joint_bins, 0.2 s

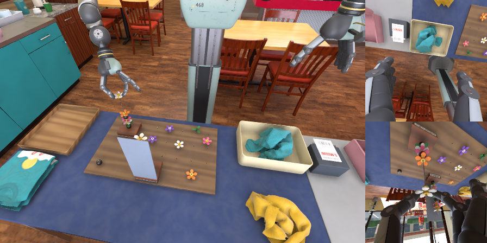R joints 91 93 -107 124 -42 -8 0, 480 -377 264, 49 26 -83, -42 91 4, 26, tips 0 -22 145, 23 90 138, 0 21 147, -23 90 139. L joints -24 137 23 114 -62 34 -127, 468 354 439, 0 0 -100, 0 -100 0, 126, tips 0 76 145, 23 -74 147, 0 -74 147, -23 -74 147. Torso joints 886. Base. Camera 1045 -38 718, -69 -7 -72, -10 99 0

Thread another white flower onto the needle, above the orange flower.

111 121 116 122 157 113 125 22 128 128 128 128 128 128 128 128 128 128 128 128 128 128 128 128 128 128 128 255 128 128 128 128 128 128 128 128 128 128 128 128 128 128 128 128
